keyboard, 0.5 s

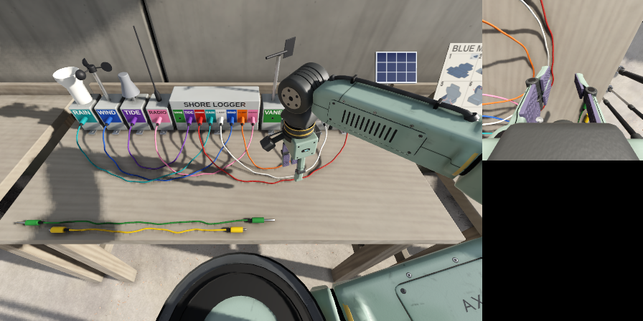R 143 457 353, 13 99 4, 24 0 -97, 44. Base. Head 0 50. Camera 564, 0 77 64, 100 0 0

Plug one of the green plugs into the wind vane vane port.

> a22 s21 e7
